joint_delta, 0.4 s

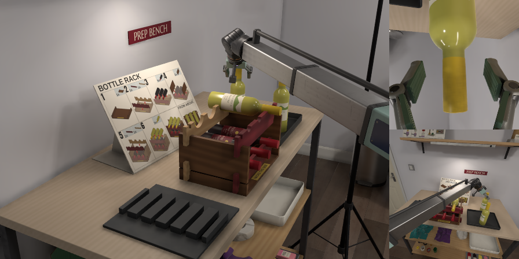R joints 37 96 257 257 -29 -61 44, 871 -733 197, 20 -68 -70, 96 28 0, 73. Torso joints 612. Camera 244 817 642, 43 -82 -38, -88 -47 0

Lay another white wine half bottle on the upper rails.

R502466501501493527514500
